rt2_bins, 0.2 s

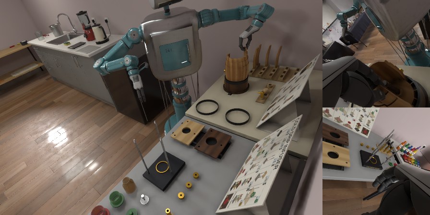R 412 -271 962, 0 0 -100, 100 0 0, 59, tips 15 10 124, 24 84 125, 6 84 125. L 254 433 1036, 0 2 -100, -9 100 2, 2, tips 15 -39 124, 24 -56 125, 6 -57 125. Base. Camera 1385 -138 1575, -80 -3 -60, 11 97 -21

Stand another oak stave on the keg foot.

0 128 128 128 128 128 128 96 128 128 128 128 128 128 128 128 128 132 127 122 124 130 128 255 128 128 128 128 128 128 128 128 128 128 128 128
